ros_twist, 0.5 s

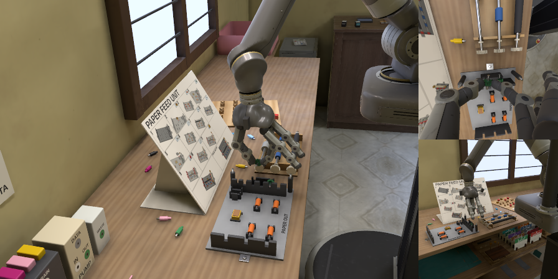R 416 312 98, -10 0 -99, -99 1 10, 13, tips 0 -20 175, 30 115 164, 0 16 178, -30 116 164. Base. Camera 146 1275 686, 35 -81 -46, -93 -37 -6

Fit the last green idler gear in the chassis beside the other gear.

twist: {linear: {x: 0.006, y: 0.040, z: -0.039}, angular: {x: 0.00, y: 0.01, z: 0.18}}
gripper: {position: 0.000}
thumb: {thumb_x: 0.000, thumb_y: 0.000, thumb_z: 0.000}
index: {index_x: 0.000, index_y: 0.000, index_z: 0.000}
middle: {middle_x: 0.000, middle_y: 0.000, middle_z: 0.000}
ring: {ring_x: 0.000, ring_y: 0.000, ring_z: 0.000}
cmd_vel: {linear: {x: 0.000, y: 0.000}, angular: {z: 0.000}}
